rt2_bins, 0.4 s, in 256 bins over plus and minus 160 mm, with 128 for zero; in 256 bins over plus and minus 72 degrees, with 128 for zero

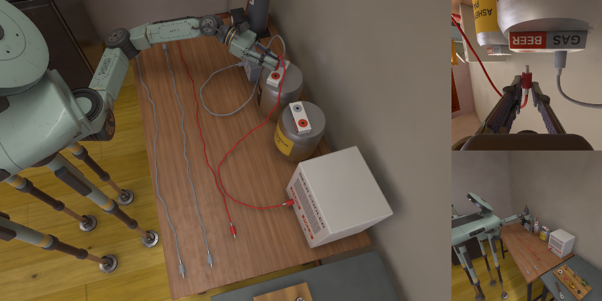R 823 -168 273, 39 -91 -12, 92 39 -1, 18. Base. Camera 279 -676 1100, 24 36 -90, 82 -57 -1

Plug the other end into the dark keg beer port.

0 129 126 125 128 128 128 234 128 128 128
